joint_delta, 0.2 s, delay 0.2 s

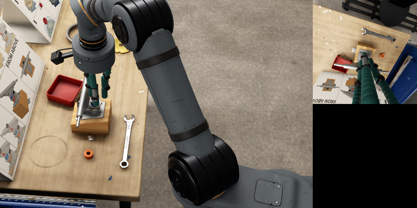R joints 13 41 42 87 -16 60 53, 457 -381 118, 0 -1 -100, -83 55 0, 23. Torso joints 822. Camera 317 417 1076, -1 -63 -77, -100 -4 5

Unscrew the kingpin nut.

R436575515470493522978500
